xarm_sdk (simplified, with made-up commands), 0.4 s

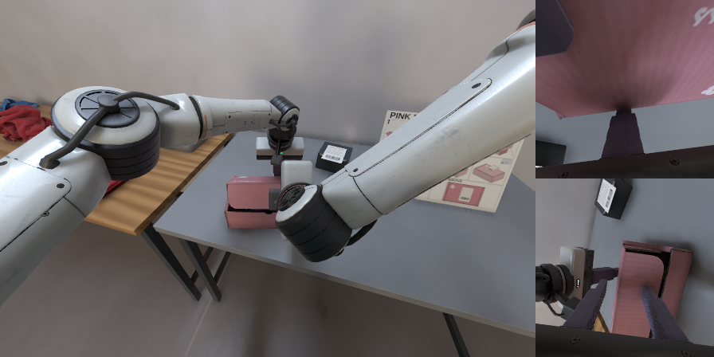R 481 -47 934, 82 0 -57, -57 0 -82, 59. L 636 -34 845, 31 0 -95, 1 100 0, 0. Base. Head 0 40. Camera 155 0 1238, 77 0 -64, 0 -100 0
right.set_servo_cartesian([481.0, -47.3, 933.6, -125.0, 0.0, -90.1])
right.set_gripper_position(395)
left.set_servo_cartesian([636.3, -33.9, 844.9, -180.0, 18.0, 179.7])
left.set_gripper_position(0)
base.move(0.0, 0.0, 0.0)
head.move(-0.1, 40.0)

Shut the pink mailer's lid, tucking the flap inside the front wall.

right.set_servo_cartesian([490.5, -48.2, 924.3, -124.9, 0.0, -90.1])
left.set_servo_cartesian([636.4, -34.0, 844.8, -179.9, 17.9, 179.7])
base.move(0.0, 0.1, 0.0)
